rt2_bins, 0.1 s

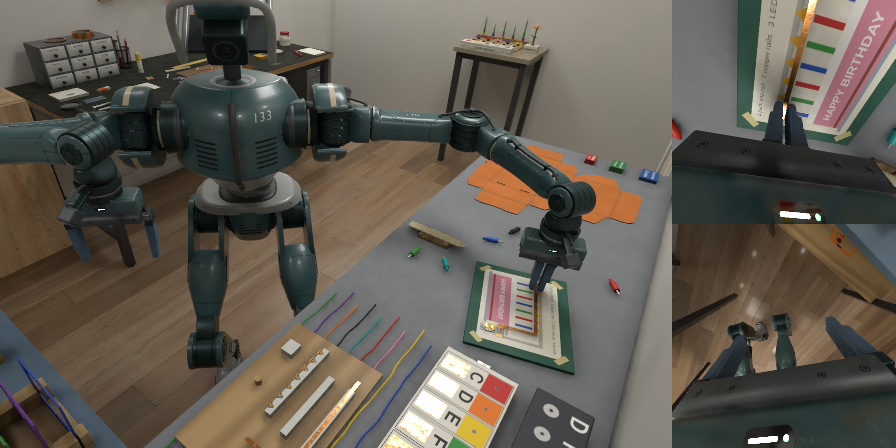R 363 -204 132, 0 0 -100, 0 -100 0, 110. L 419 610 21, -1 0 -100, -48 -88 1, 6. Base. Camera 1031 80 635, -81 13 -57, 14 99 3

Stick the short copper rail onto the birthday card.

0 128 128 128 128 128 128 0 128 128 128 128 128 128 233 128 128 128
